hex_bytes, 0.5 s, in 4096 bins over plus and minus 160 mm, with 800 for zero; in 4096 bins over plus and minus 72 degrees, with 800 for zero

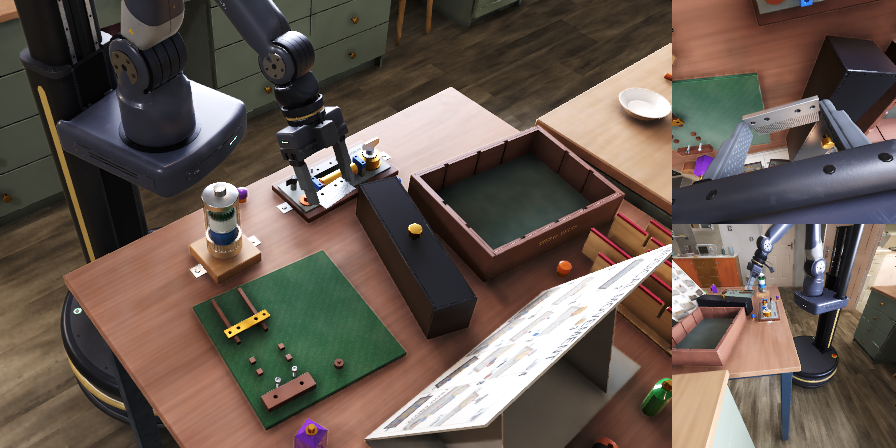R 32 781 851, 35 88 -34, 69 1 73, 75. Base. Camera 1745, 4 72 70, 100 -5 0

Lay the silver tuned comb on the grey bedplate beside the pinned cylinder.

C28BE170284B7FD880694800800800
